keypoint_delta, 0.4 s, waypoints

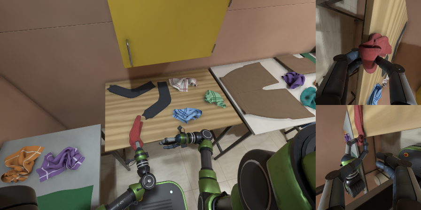R 34 779 272, -88 47 -9, 47 88 5, 34, tips 0 -26 145, 12 25 147, -12 25 146. L -121 826 281, -25 62 74, -19 -78 59, 3, tips 0 11 144, 12 -9 145, -12 -8 145. Base. Head -9 54. Camera 1622, 0 81 58, 100 0 0

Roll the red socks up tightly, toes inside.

R500500500498496500502504500t500500500i500500500m500500500 L490467522518553457519539455t500489495i500509496m500509496 E500500
